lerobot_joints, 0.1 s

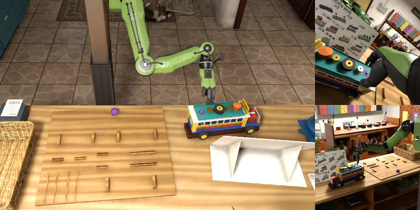R joints 7 45 104 -110 87, 419 -509 208, 1 -13 -99, -3 -99 13, 50, tips 15 15 124, 23 81 125, 6 80 125, -10 40 66. Torso joints 865. Base. Camera 61 -1484 1172, 9 69 -72, 100 -8 4
{"j1.pos": 7.3, "j2.pos": 44.8, "j3.pos": 104.3, "j4.pos": -110.3, "j5.pos": 86.7, "grip.pos": 52, "thumb_x.pos": 15.3, "thumb_y.pos": 15.0, "thumb_z.pos": 124.3, "index_x.pos": 23.3, "index_y.pos": 80.5, "index_z.pos": 125.2, "middle_x.pos": 6.2, "middle_y.pos": 80.2, "middle_z.pos": 125.1, "ring_x.pos": -9.9, "ring_y.pos": 39.9, "ring_z.pos": 65.6, "t1.pos": 865.3, "forward.pos": 0.0, "left.pos": 0.0, "turn_left.pos": 0.0}

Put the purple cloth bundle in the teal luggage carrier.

{"j1.pos": -5.2, "j2.pos": 48.3, "j3.pos": 116.3, "j4.pos": -111.7, "j5.pos": 95.2, "grip.pos": 55, "thumb_x.pos": 15.3, "thumb_y.pos": 13.1, "thumb_z.pos": 124.4, "index_x.pos": 23.4, "index_y.pos": 81.1, "index_z.pos": 125.0, "middle_x.pos": 6.2, "middle_y.pos": 80.6, "middle_z.pos": 125.1, "ring_x.pos": -9.9, "ring_y.pos": 40.0, "ring_z.pos": 66.0, "t1.pos": 865.4, "forward.pos": -0.1, "left.pos": 0.0, "turn_left.pos": 0.0}
